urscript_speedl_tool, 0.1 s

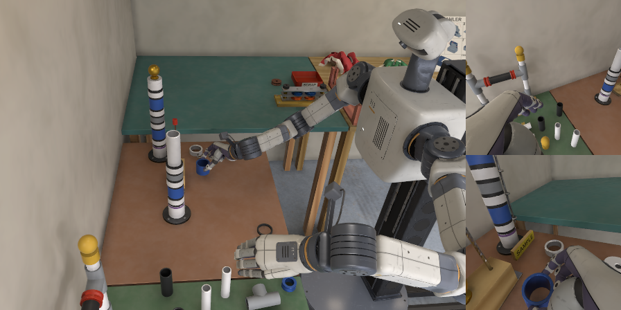R -60 963 1207, -66 74 -14, -21 -1 98, 30, tips 15 16 124, 15 77 125, 6 44 65, -10 41 58, -21 40 53. L 108 647 531, -1 85 53, 100 1 -1, 96, tips 15 12 123, 21 -106 124, 4 -106 125, -13 -107 122, -28 -104 102. Camera 1015, 3 61 80, 100 -5 0

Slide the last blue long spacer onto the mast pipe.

speedl(in_tool([0.176, -0.053, -0.123, 0.27, 0.04, -0.24]), a=5) # right
rq_move(215) # right
set_thumb([0.004, 0.009, -0.003]) # right
set_index([0.000, 0.000, 0.000]) # right
set_middle([0.000, 0.010, -0.007]) # right
set_ring([-0.010, 0.007, -0.014]) # right
set_little([0.000, 0.000, 0.000]) # right
speedl(in_tool([0.000, 0.000, 0.000, 0.00, 0.00, 0.00]), a=5) # left
rq_move(0) # left
set_thumb([0.000, 0.000, 0.000]) # left
set_index([0.000, 0.000, 0.000]) # left
set_middle([0.000, 0.000, 0.000]) # left
set_ring([0.000, 0.000, 0.000]) # left
set_little([0.000, 0.000, 0.000]) # left
